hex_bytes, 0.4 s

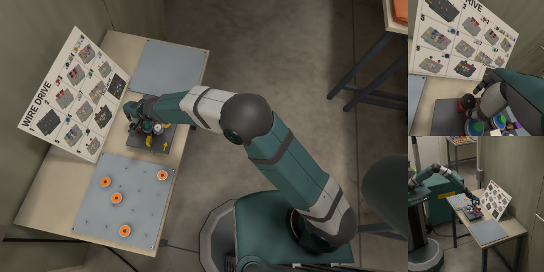R -222 871 421, -12 99 -12, -66 1 75, 23, tips 9 19 124, 15 70 125, 6 43 74. Base. Camera 1827, 4 92 39, 100 -5 0

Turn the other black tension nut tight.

8DD6D082B8167F279FD2282B8267FA8008008008008008007FE800804
